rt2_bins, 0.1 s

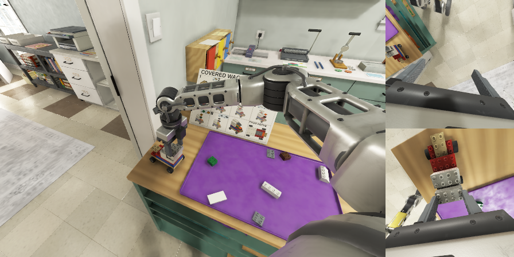R 489 -125 120, 0 0 -100, 55 -83 0, 56. L 359 291 422, 0 0 -100, 0 100 0, 110. Base. Head -24 42. Camera 116 -34 559, 68 -30 -67, -41 -91 0

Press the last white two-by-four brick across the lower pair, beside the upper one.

0 129 129 126 128 128 128 148 128 128 128 128 128 128 0 128 128 128 128 128
